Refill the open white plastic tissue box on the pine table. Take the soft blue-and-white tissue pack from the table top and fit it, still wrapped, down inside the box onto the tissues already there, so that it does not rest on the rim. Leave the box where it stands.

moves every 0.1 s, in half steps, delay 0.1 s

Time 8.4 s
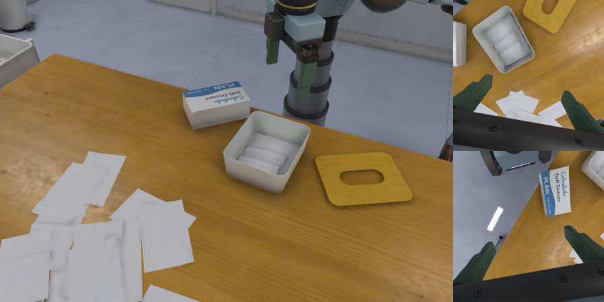C544 R472597502501600500534500406110e470552575 L522599402501600500534500406110e596559404

hold
L493506513
L484514534498500504500
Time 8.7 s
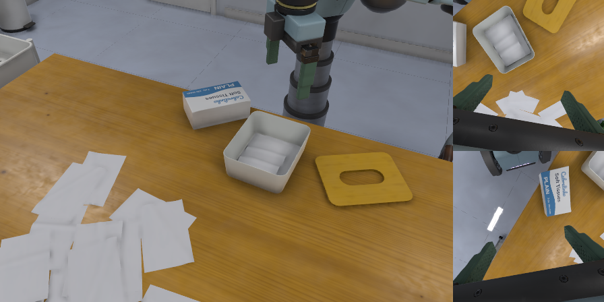C544 R472597502501600500534500406110e470552575 L522599402501600500534500406110e596559404

L473522560499500506500
L463530581497500506500
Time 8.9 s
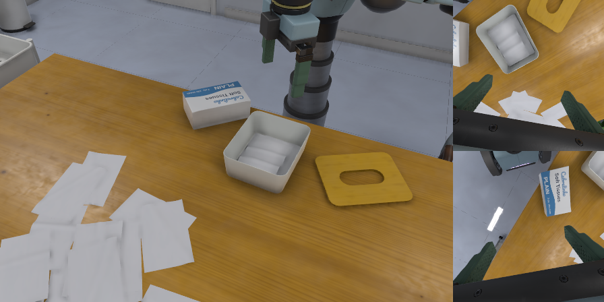C544 R472597502501600500534500406110e470552575 L520601407499600499534500406110e595559404

L457536592497500506500
L457536596499502508500
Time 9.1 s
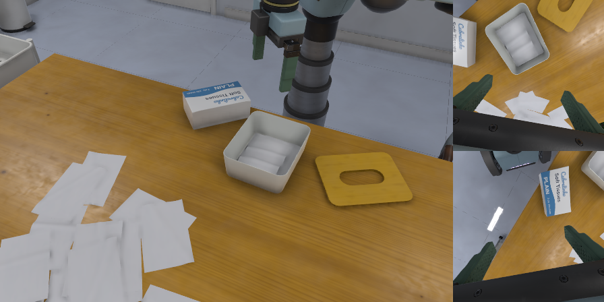C544 R472597502501600500534500406110e470552575 L516605416497600498534499406110e592558404

L457536596499502508500
L457538594499500508500
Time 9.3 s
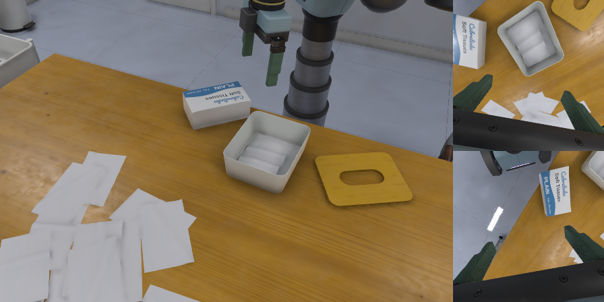C544 R472597502501600500534500406110e470552575 L511609427494600497533499406110e587556405

L457538594499500508500
L457540592499500508500
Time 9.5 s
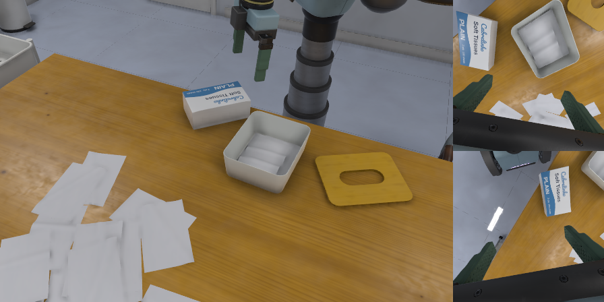C544 R472596502500600500534500406110e470552575 L506613437491600496534499406110e580553406

L459544592499500508500e417478526
L458550590499500508500e411480533
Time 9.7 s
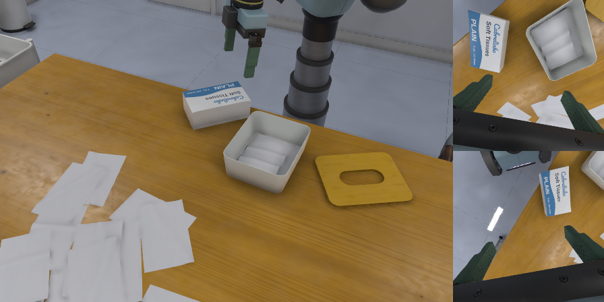C544 R472597502500600500534500406110e470552575 L502618447489599496534500406110e572551407

L458556586497500508500
L462560583497502508500
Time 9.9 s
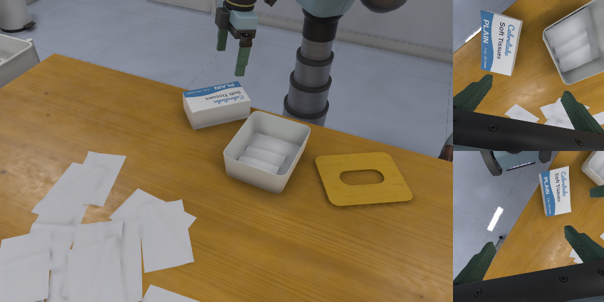C544 R472596502500600500534500406110e470552575 L497624456486599495534500406110e562548411

L465568577499502508500
L466578567499500508500
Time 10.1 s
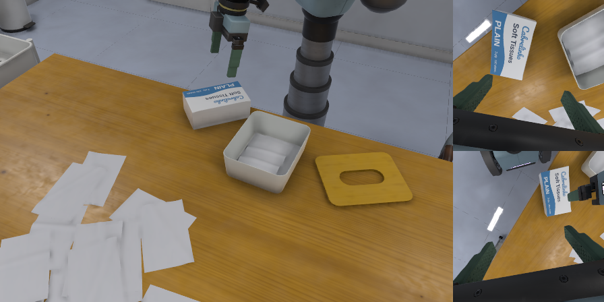C544 R472597502500600500534500406110e470552575 L493630465483598494533499406110e551549415

L472580552497500508500
L480576535497500508500e445534531
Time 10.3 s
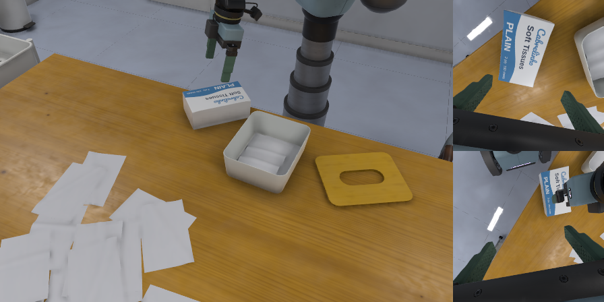C544 R472597502500600500534500406110e470552575 L490639472481598493533500406110e542552420

L488564518499500508500e464532520
L495548507499502506500
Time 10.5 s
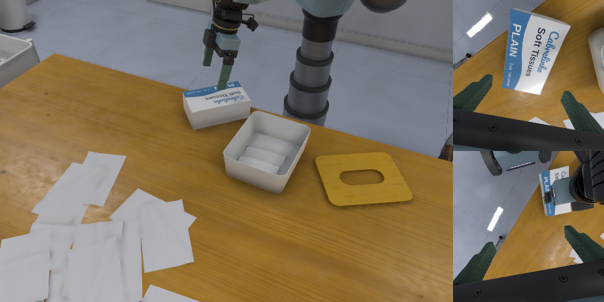C544 R472597502501600500534500406110e470552575 L488647476478597492533500406110e535556423

L498530502
L498512500500500502500
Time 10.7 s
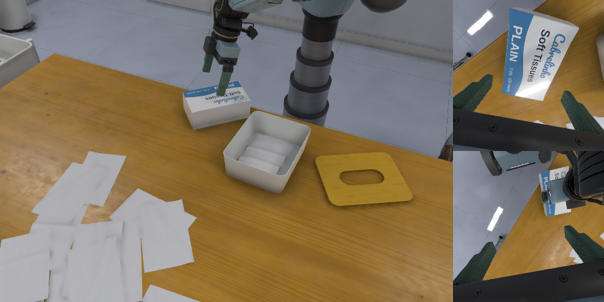C544 R472596502500600500534500406110e470552575 L488652476476597492532500405110e533559424

hold
hold
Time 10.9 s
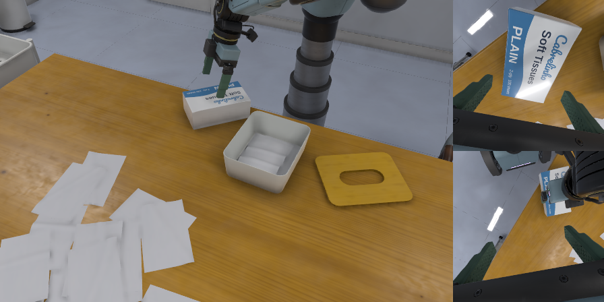C544 R472597502501600500534500406110e470552575 L488653476476597492533500406110e532560425

L500502500
L502520500
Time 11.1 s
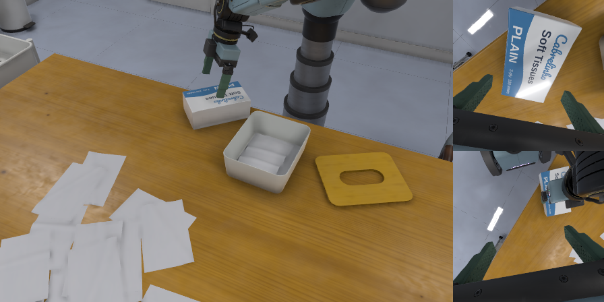C544 R472597502501600500534500406110e470552575 L488653476476597492533500406110e532560424

L504540500e494536499
L504552500498502500500e494556497
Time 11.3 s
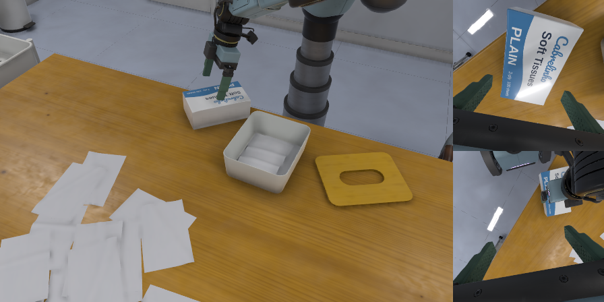C544 R472597502501600500534500406110e470552575 L488655476476597492533500405110e532561425

L502558498
L500562498
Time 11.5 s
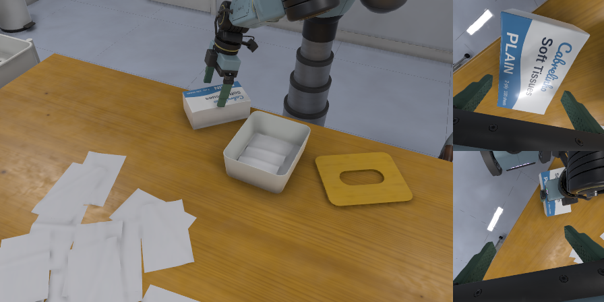C544 R472597502501600500534500406110e470552575 L488661476476597491532500405110e531567424

L500562500
L500546500
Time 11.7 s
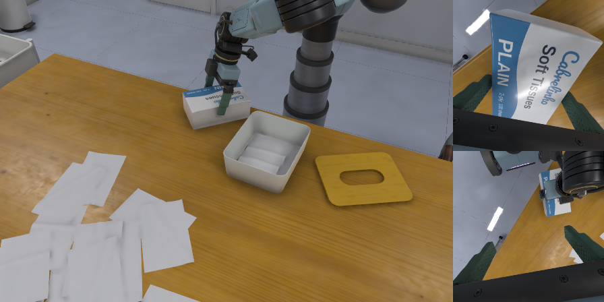C544 R472596502501600500534500406110e470552575 L488668476476597491532499405110e530573424

L500526500e502524498
L500510500e504518498
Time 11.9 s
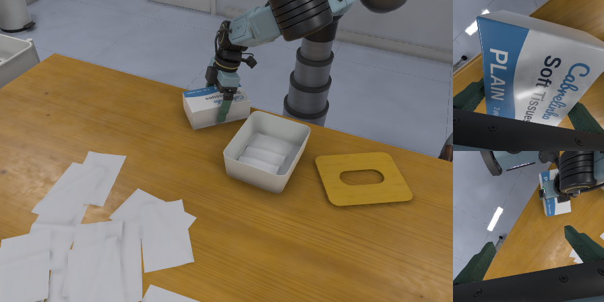C544 R472597502501600500534500406110e470552575 L488673476475597491532500405110e530577425

Le502504498
hold
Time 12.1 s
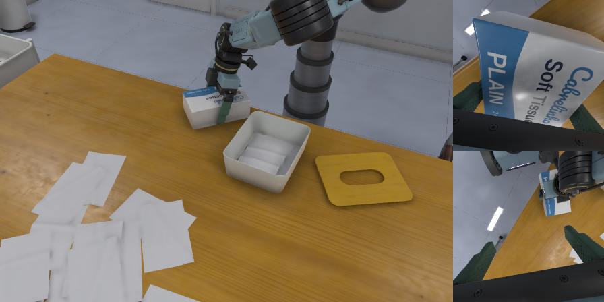C544 R472596502500600500534500406110e470551575 L488673476475597491532500405110e530579425

L500500500500500500475
hold
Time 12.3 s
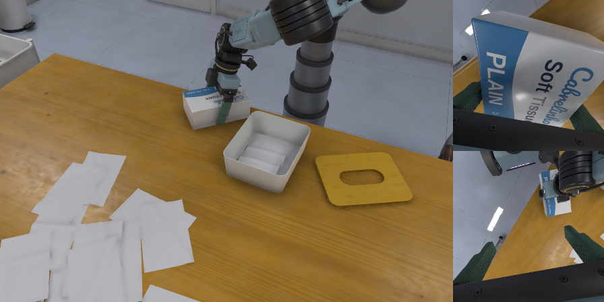C544 R472597502501600500534500406110e470552575 L488674476475597491532500405110e530579425

hold
hold
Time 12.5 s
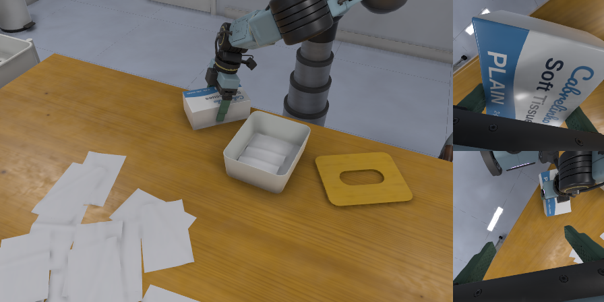C544 R472596502501600500534500406110e470552575 L488673476475596491532500405087e530579425

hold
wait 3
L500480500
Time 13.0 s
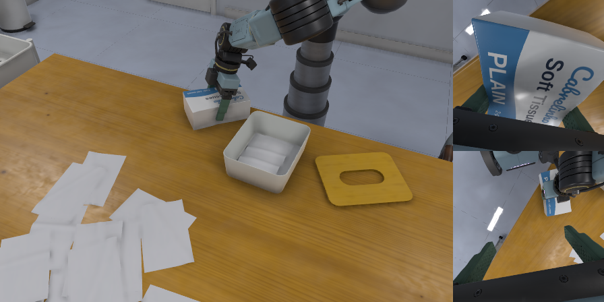C544 R472597502501600500534500406110e470552575 L488674476475596491532500405087e530579425

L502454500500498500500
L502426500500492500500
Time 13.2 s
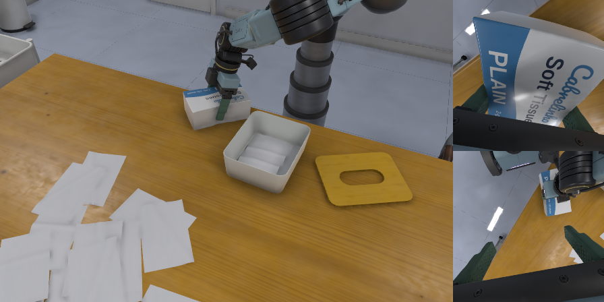C544 R472597502501600500534500406110e470552575 L488672476475597491532500405087e530578425

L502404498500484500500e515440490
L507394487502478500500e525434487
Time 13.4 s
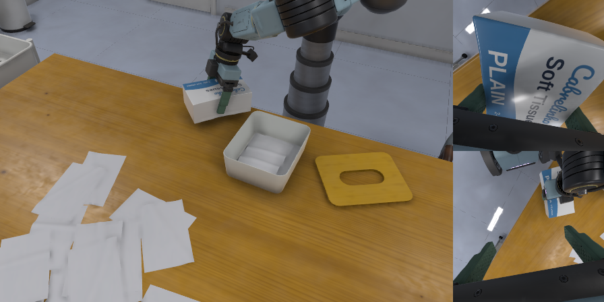C544 R472597502501600500534500406110e470552575 L489664476475596491535500406094e532573423

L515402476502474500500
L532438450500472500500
